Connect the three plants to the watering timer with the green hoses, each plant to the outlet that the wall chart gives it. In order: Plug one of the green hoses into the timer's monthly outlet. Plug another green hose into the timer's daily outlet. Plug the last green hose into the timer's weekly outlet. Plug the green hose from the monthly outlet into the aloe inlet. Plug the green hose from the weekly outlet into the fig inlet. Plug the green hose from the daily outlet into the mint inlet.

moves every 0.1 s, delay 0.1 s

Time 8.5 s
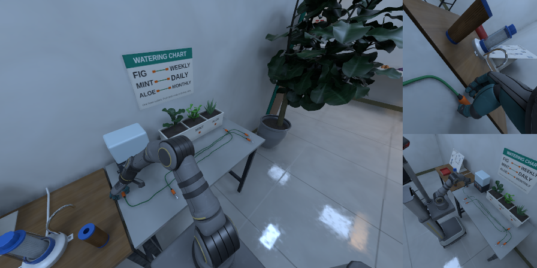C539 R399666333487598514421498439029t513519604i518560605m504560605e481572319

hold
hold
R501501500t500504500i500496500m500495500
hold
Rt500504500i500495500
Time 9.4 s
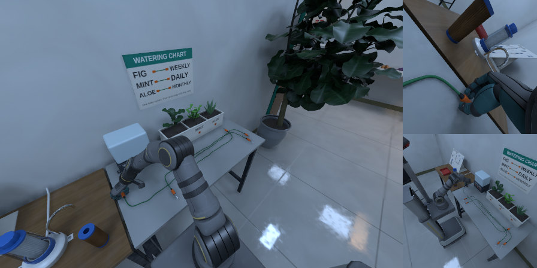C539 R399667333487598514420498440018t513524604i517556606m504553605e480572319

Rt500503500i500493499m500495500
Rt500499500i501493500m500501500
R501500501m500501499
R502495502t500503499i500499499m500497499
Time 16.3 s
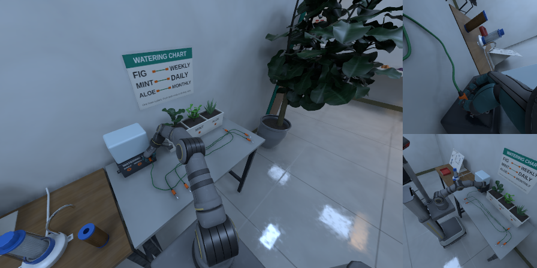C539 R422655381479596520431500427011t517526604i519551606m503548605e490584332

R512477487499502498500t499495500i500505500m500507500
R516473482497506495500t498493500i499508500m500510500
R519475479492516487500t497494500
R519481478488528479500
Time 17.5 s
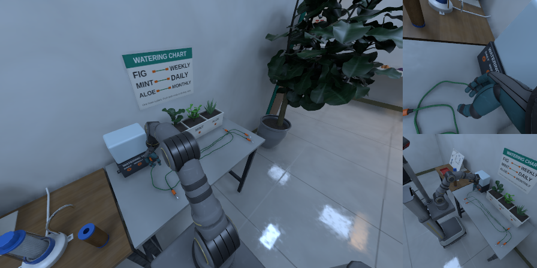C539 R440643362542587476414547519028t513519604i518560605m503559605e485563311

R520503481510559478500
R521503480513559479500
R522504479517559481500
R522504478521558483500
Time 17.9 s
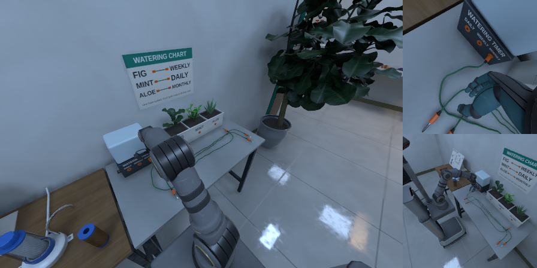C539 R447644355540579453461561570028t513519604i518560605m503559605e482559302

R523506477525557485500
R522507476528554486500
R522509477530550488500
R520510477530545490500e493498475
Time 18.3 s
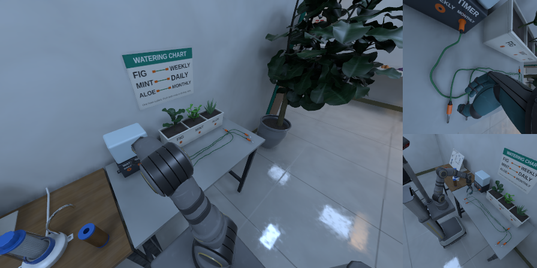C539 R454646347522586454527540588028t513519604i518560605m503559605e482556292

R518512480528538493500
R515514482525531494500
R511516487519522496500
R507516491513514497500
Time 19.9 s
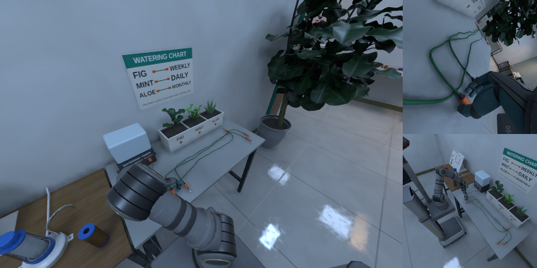C539 R463666339513598486581498558028t513519604i518560605m503559605e468563285

hold
R500501501t500505500i500495500m500496500
hold
Ri500495500m500496500
Rt500504500i500494499m500495500
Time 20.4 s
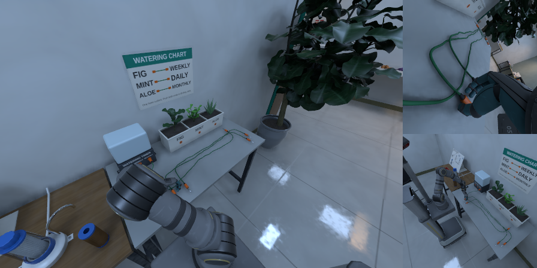C539 R463667339513598486581497558023t513522604i518558606m503557605e468563285

Ri500493499
Rt499503500m500495500
Rt500504500i500495500m500495500
R500501500t500499500i500496500m500501500
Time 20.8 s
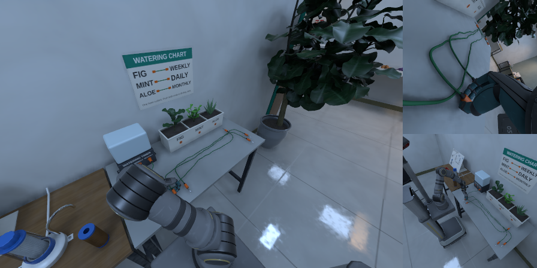C539 R463667339513598486581497558015t513525604i518553605m503552605e468563285

Ri500496500m500501500
R500500500i500495500
R499495500i500494500
R497488500i500493500
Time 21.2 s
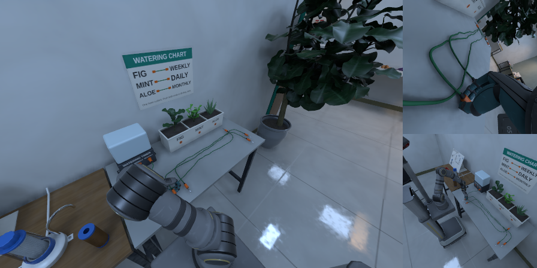C539 R463667339513598486581497558015t513524604i518550606m503552605e468563285

R492478502497497501500t500504499i500497498m500498499
R486472503493493502500t501511498i499496498m500497499
R480473505485483504500t501516496i499493496m500495498
R476477506478474505500
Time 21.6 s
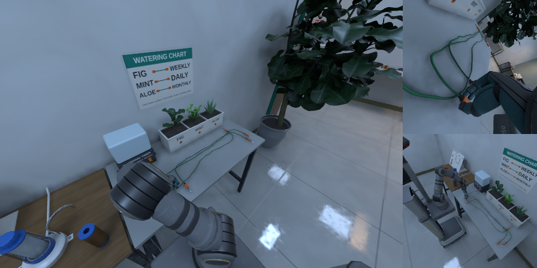C539 R460661339512598484579500561013t513524604i518548606m503551605e471561285

R474483507473464508500i499489496m500496499
R472487507471457510500
R472490507472453512500
R472492507474451513500
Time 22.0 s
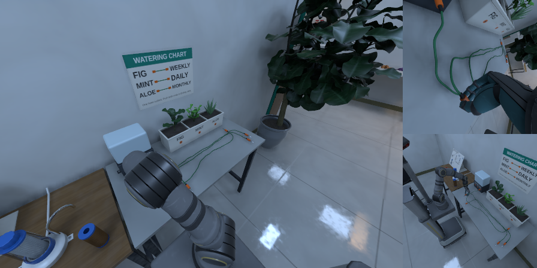C539 R452654340515591461551526582010t513527604i518549606m503549605e477558289

R472493506477449514500
R473495506479448516500
R473496505483447517500
R474497505486446518500
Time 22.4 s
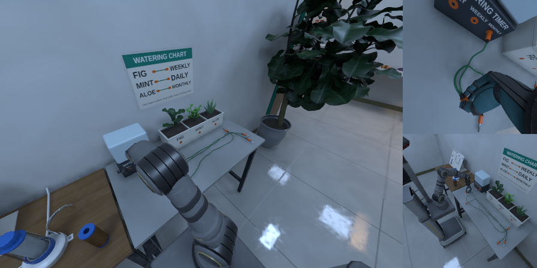C539 R442651342530581449494555584010t513526604i517549606m503549605e479558295

R474497504490446520500
R474498503492446521500
R474498503496447522500
R475499503500447524500
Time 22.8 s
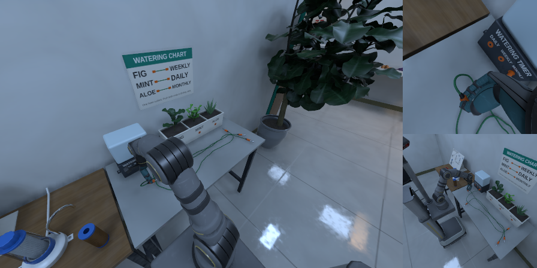C539 R435651343541581459442558557010t513526604i517548606m503549605e482559302

R476499503503448525500
R476500504506448526500
R475501505510450527500
R475503506512452528500
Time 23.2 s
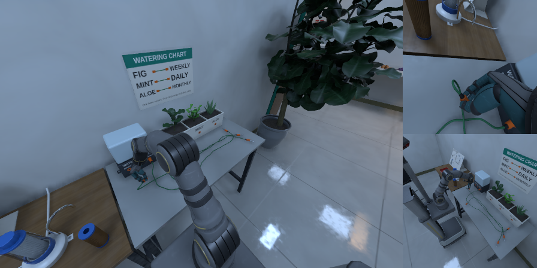C539 R425651345533594487406533501010t512526604i517548606m503549605e485561308

R476505507514456527500
R477506508515461526500
R477508510514468522500
R478509512512476518500
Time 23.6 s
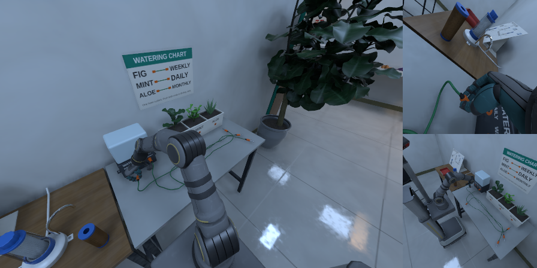C539 R416652348506599509410510458010t512526604i517548606m503549605e489564316

R481510512508485512500
R484510511
R491507508
R496504504t503513496
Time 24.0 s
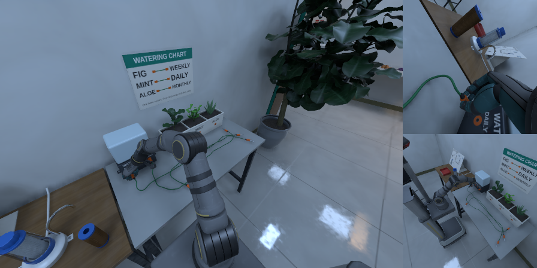C539 R407655352482596521424500436010t512526604i517548606m503549605e490571323

hold
hold
hold
R499499501502501501500
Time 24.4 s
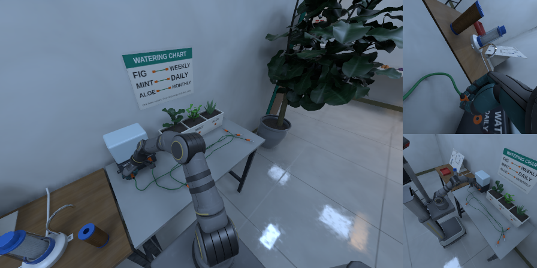C539 R406657353482596521424500435010t512526604i517548606m503549605e489572324

R498499502504503503500
R497498504505504504500
R497499505
R497499505
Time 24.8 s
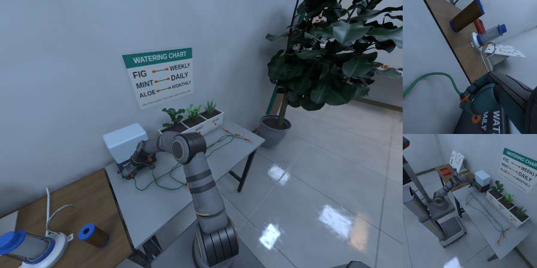C539 R406656354480595525422500437010t512526604i517548606m503549605e490571324

R496500505
R496500505
R496500505
R496499505
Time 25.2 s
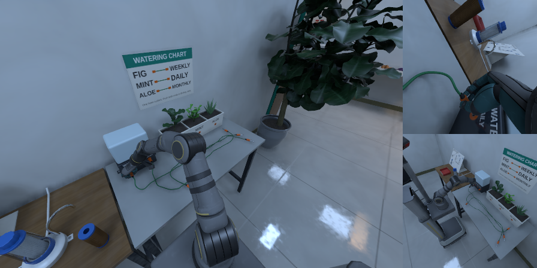C539 R405656355479594526421500438010t512526604i517548606m503549605e489572324

R496499505
R497499505
R498500503
hold
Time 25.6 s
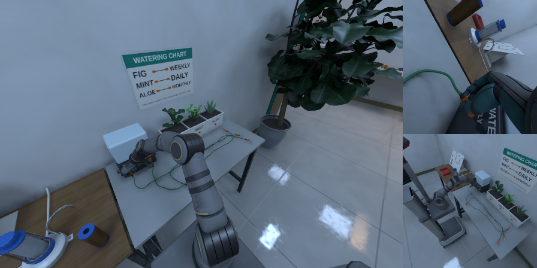C539 R403656357479594526421500438010t513526604i517548606m503549605e488573325

hold
R499500502t502517494i499487494
R498500502t503526489i499480491m501494497
R497500504t504531485i499477488m501492496
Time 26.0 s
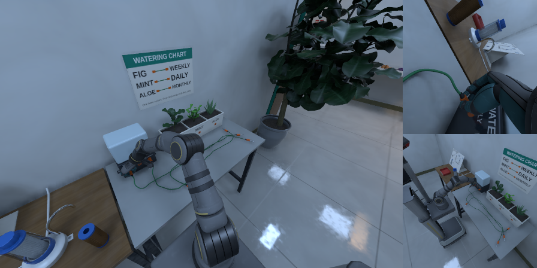C539 R403656358479594526421500438010t513527604i517548606m503549605e488573325

R497499505t504532484i499476488m500491496
R495499507
R494499509
R492499510
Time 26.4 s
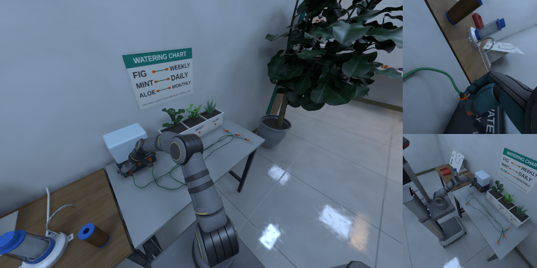C539 R402656359479594526421500438008t513528604i518548606m503548604e487574325

R491500511
R490500513
R490501513
R492502511
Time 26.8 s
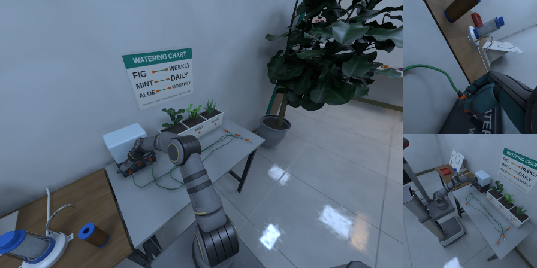C539 R400656361479594526422500438008t517527604i518548606m502547604e485577326

hold
hold
R496501506
hold
hold
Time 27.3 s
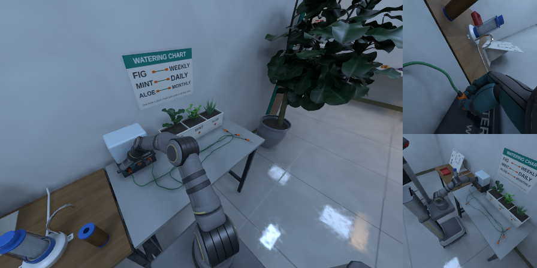C539 R398656362479594526422500438008t517527604i518548606m503547604e483578327

R498501504t500525489i498482492m501494497
R500501502t500509497i499494498m500498499
R500501501t500499500i500501500m500501500
Rt500499500i500501500m500501500
Rt500498500i500501500m500502500
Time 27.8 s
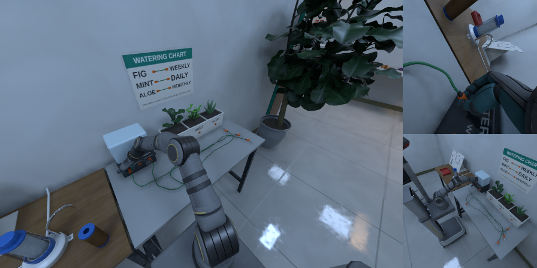C539 R399656362479594526422500438010t517526604i518549606m503547604e485577326

R500501501t500498500i500502500m500503501
R501501500499499499500t499495500i500507499m499508501
R503501499498498498500t497491500i500511499m500514502
R504501498496497497500t497495500i499509499m500515501
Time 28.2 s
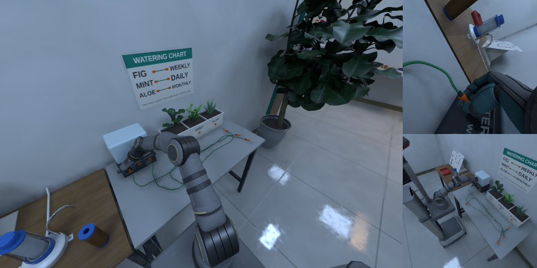C539 R399656362479594526422500438018t517522604i518553606m503551604e485577326

R504501497496497497500t497498500i499505500m501512501
Rm501502500
Rm501497500
Rt499501500i500499500m500496500
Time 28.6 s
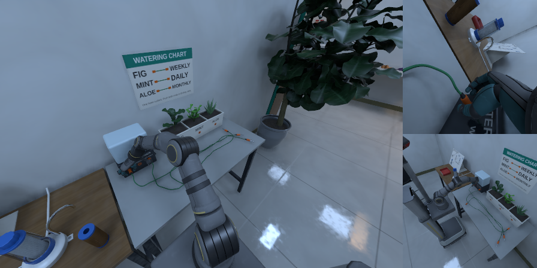C539 R401656361481596522424500435031t514518604i518561605m503563605e484578326

hold
hold
Rt499505500i500495500m500495500
R501500500
Ri500495500m500495500
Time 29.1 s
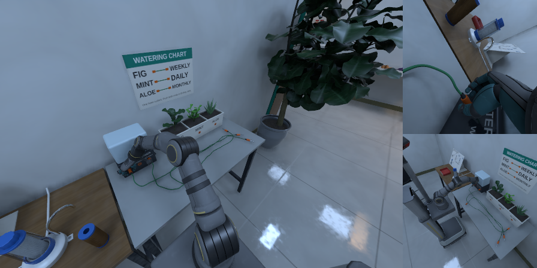C539 R401656361481596522424500435024t513521604i518558605m503558605e484578327

Rt500504500i500495500m500495500
Rt500504500i500495500m500495500
Rt500504500i500495500m500495500
Rt500504500i500494500m500495500
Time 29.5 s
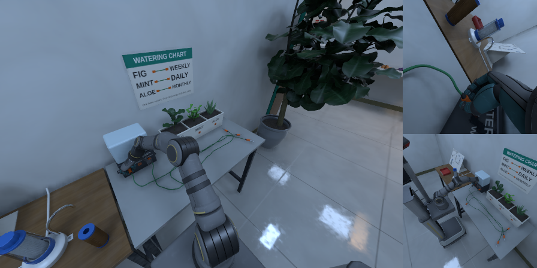C539 R401657361481596522424500435014t512526605i518552606m503552605e484578327

Rt500501500i500499500m500499500
Rt501506498i500496498m500499499
Rt501511496i500494497m500498498
Rt502514495i500491497m500496498
hold
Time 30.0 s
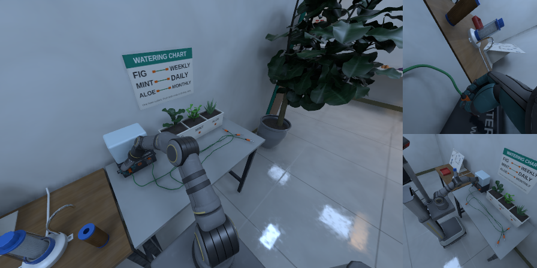C539 R401656361481596522424500435012t513526605i518550605m503551605e484578327

Ri499491497m500495498
R500499500
hold
R500499501
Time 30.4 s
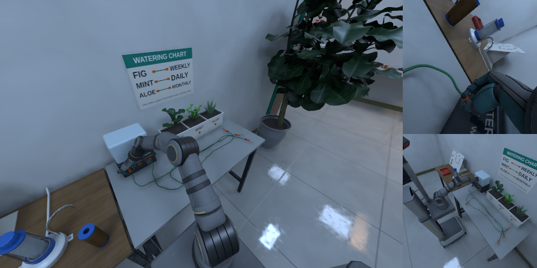C539 R401657361481596522424500435010t513527604i518550605m503550605e484578327

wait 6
R500499500t502521492i499486494m501493497
R499499500t503530485i499480490m501490495
hold
R498499501t503531485i499480490m500490495
R497499502
R496499503
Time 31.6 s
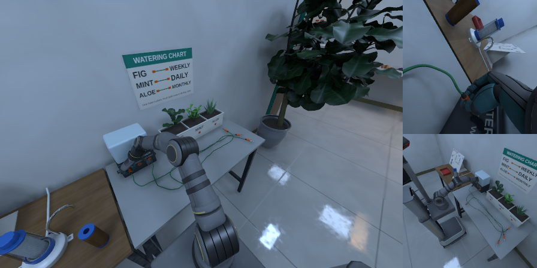C539 R400656361481596522424500435009t513528604i517549605m504550604e484579327

R496500504
R495500505
R495500506500500500500
R494500506
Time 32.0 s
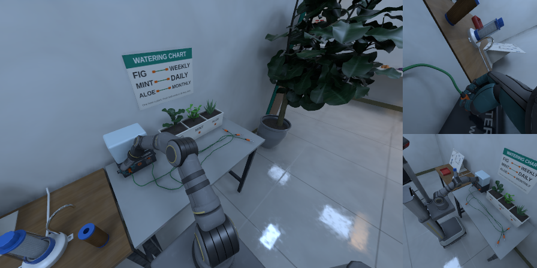C539 R400656362482596522424500435008t514528604i519549605m503549604e483579327

R495500506
hold
Rt501531484
hold
